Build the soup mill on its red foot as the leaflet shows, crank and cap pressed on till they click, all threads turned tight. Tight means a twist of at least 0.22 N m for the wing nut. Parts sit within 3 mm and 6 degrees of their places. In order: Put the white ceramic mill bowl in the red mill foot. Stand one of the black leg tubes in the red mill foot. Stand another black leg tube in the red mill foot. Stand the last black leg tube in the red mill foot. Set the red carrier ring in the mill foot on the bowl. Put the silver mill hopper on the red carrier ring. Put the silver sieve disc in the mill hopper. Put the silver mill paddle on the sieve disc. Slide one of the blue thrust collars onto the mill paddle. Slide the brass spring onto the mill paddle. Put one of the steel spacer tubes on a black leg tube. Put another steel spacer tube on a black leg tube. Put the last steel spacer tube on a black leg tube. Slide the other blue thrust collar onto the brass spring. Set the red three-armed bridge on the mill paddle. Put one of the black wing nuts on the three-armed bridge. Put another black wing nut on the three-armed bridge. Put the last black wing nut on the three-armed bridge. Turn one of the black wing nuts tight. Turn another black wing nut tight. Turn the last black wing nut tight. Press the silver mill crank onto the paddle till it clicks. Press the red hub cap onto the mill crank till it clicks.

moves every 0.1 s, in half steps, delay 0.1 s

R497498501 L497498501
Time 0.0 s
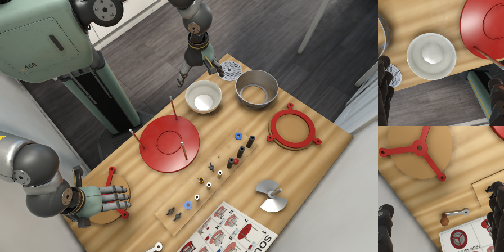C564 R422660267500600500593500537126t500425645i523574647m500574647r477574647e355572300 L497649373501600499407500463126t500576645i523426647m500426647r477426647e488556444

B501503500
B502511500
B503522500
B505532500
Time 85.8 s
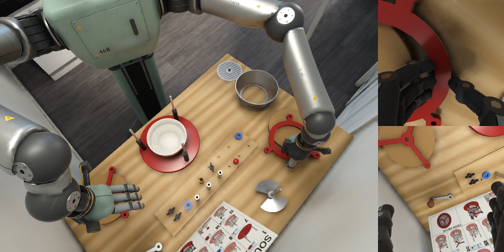C564 R437642264500600500593500537126t500425645i523574647m500574647r477574647e376556309 L581705314500600499469499405013t500518644i523483646m500487646r477482647e555603380

L496464501r500522491
L496460501
L497458503i500521491
L497460503
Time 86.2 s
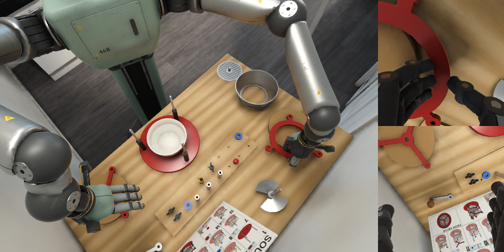C564 R437642264500600500593500537126t500425645i523574647m500574647r477574647e376556309 L581699314500600498469499405013t500517643i523482646m500486646r477481647e556600381

L497470501502498501500t500467481r500524490
hold
L496494501503500499500
hold
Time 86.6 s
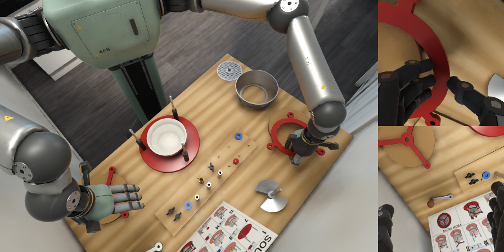C564 R437642264500600500593500537126t500425645i523574647m500574647r477574647e376556309 L581694314500600499470499405013t500517643i523482647m500486646r477481647e556598382

hold
L473484504
L448474505503502499500
L434468504i500523490m500521490r500525489
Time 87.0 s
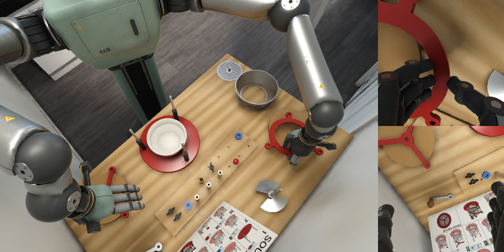C564 R437642264500600500593500537126t500425645i523574647m500574647r477574647e376556309 L577693314500600499469499405013t500517643i523482647m500486646r477481647e556597382

L429468505503502499500
L427466504503502499500
L427466504504502499500e493476496
L430466503e487468488
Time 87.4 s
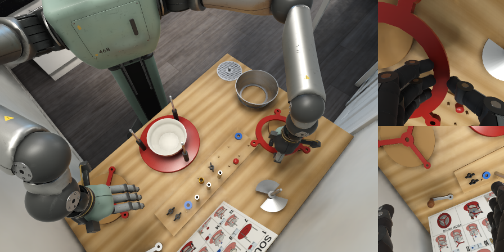C564 R437642264500600500593500537126t500425645i523574647m500574647r477574647e376557309 L560686315501600500467501405013t500517643i523482647m500486646r477481647e557591385

L430468503504502499500e485466487
L427468504503504499500e486474485
L427466504503504499500t500468482i500523489e484472484
L427466504e479466481
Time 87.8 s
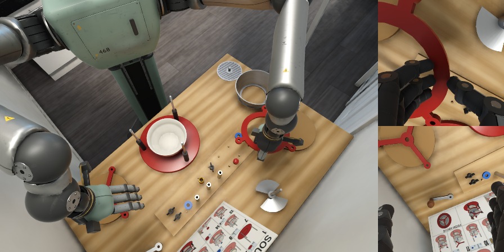C564 R437642264500600500593500537126t500425645i523574647m500574647r477574647e376556309 L547680315502600501466502406013t500517643i523482647m500486646r477481647e556586384

L428466502504502501500e478468478
L429466505504502499500e472464474
L429466505504502499500e470462476
L429468505e472472476
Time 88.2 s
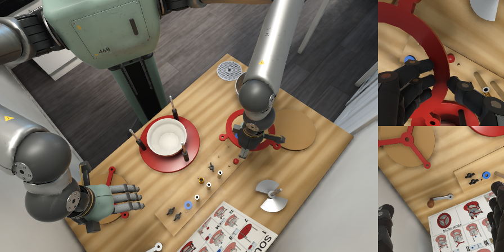C564 R437642264500600500593500537126t500425645i523574647m500574647r477574647e376556309 L532673316502600503464503407013t500517643i523482647m500486646r477481647e552579381

L428468502503502499500e472478474
L428466502503504499500e465466472
L430466503e460462473
L429468505504502499500e464472474
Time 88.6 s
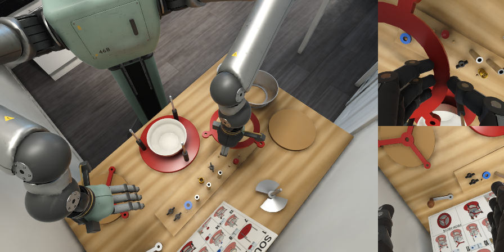C564 R437642264500600500593500537126t500425645i523574647m500574647r477574647e376556309 L515666316502600504462504408013t500517643i523482647m500486646r477481647e544569376

L429468505504502499500e464478474
L430468503503502499500e457466476
L430468503503502499500t500469483i500524489r500525488e452462479
L429470505503502499500e455472477
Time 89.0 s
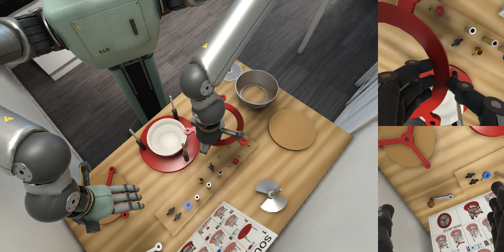C564 R437642264500600500593500537126t500425645i523574647m500574647r477574647e376556309 L499660316503600505461506408013t500517643i523482647m500486646r477481647e536563372

L427472504503504499500
L427474504
L427480504504502499500e449478475
L425484504e440472477
